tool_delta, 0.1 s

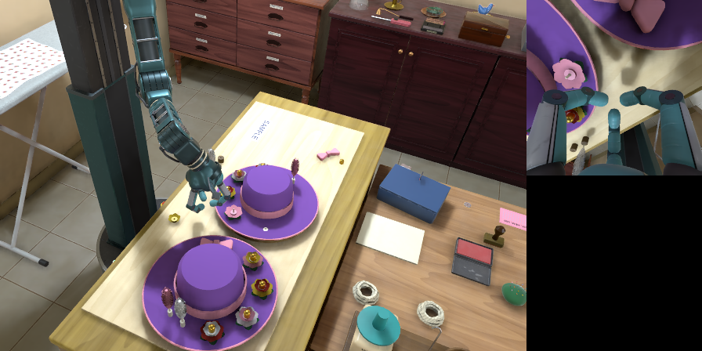R -114 926 874, 0 100 0, -100 0 9, 20, tips 0 -19 136, 16 9 137, -16 9 137. Base. Camera 1001, 4 68 74, 100 -5 0

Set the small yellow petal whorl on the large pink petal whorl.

R507549507499499485501t500500500i500500500m501500500
